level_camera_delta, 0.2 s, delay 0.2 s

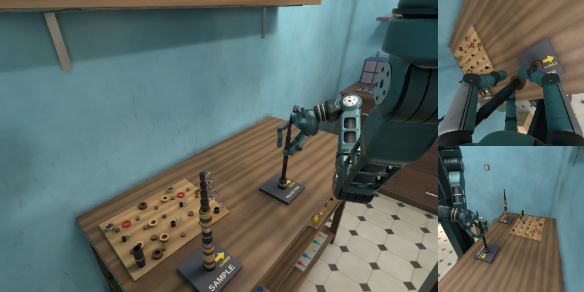R 221 433 746, -54 84 3, 79 52 -32, 26, tips 0 -18 150, 20 11 152, -20 12 152. Base. Camera 625, -2 49 87, 100 3 0

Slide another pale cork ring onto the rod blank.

R500537500498501500486t500500500i494497498m507496497 B500500500
